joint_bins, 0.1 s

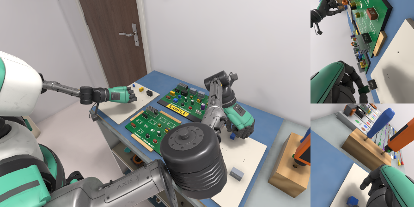R joints 122 33 -118 62 77 -96 116, 667 -353 61, 0 0 -100, -1 -100 0, 21, tips 15 21 124, 15 71 125, 7 44 74, -10 40 66, -21 39 59. L joints 86 63 -81 137 14 -59 5, 553 134 79, 79 36 -50, -41 91 0, 3, tips 18 -33 107, 19 -57 108, 7 -44 68, -10 -42 60, -22 -41 54. Torso joints 127. Base. Camera 216 -425 551, 51 57 -64, 69 -72 -10

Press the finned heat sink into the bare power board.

128 128 128 128 128 128 128 57 128 128 128 128 128 128 128 128 128 128 128 128 128 128 128 121 128 124 131 104 129 130 1 128 128 128 128 128 128 128 128 128 128 128 128 128 128 128 128 128 128 128
